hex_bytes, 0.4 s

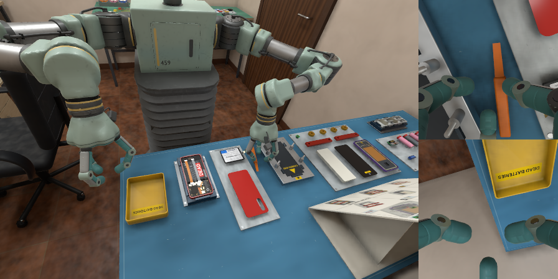R -203 389 244, 11 93 -36, 87 -27 -43, 36, tips 0 -26 133, 22 13 133, -22 13 133. L 232 516 442, 12 98 -15, -91 5 -41, 34, tips 0 25 147, 22 -12 147, -22 -13 146. Base. Camera 1345, 6 71 70, 100 -9 0

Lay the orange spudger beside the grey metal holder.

800800800800800800BFB8008008008008008008008008007BC81581C75B676A7FC29800800800800800800800800800800800800
